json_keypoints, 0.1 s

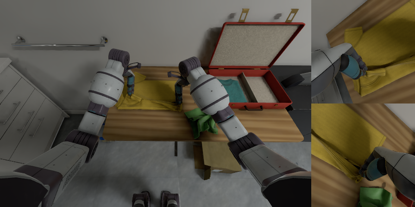R 591 -147 38, -59 0 -80, 80 0 -59, 0, tips 18 54 152, 30 59 154, 5 65 154. L 654 163 53, -53 0 -85, -85 0 53, 0, tips 16 -47 153, 30 -58 153, 6 -64 155. Base. Head 0 56. Camera 112 0 727, 56 0 -83, 0 -100 0
{"right": {"points": [662.2, -146.3, 134.9, 582.9, -146.9, 44.3, 599.0, -146.8, 32.4], "thumb": [18.1, 53.8, 152.4], "index": [30.2, 59.2, 153.8], "middle": [5.4, 65.2, 154.1]}, "left": {"points": [717.8, 162.8, 155.0, 645.4, 163.0, 58.8, 662.3, 163.0, 48.2], "thumb": [15.9, -47.4, 152.6], "index": [29.7, -57.7, 153.3], "middle": [6.1, -63.7, 155.1]}, "base": [0.0, 0.0, 0.000], "head": [0.001, 0.980]}

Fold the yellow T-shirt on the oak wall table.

{"right": {"points": [667.2, -147.4, 130.7, 585.5, -147.7, 42.3, 601.2, -147.7, 30.0], "thumb": [26.0, 86.9, 136.4], "index": [28.2, 37.6, 143.0], "middle": [6.7, 53.6, 148.1]}, "left": {"points": [725.2, 162.9, 146.7, 651.1, 163.1, 51.7, 667.9, 163.1, 40.8], "thumb": [25.8, -81.3, 137.7], "index": [28.2, -37.2, 142.7], "middle": [7.0, -49.5, 147.8]}, "base": [0.0, -0.2, 0.000]}
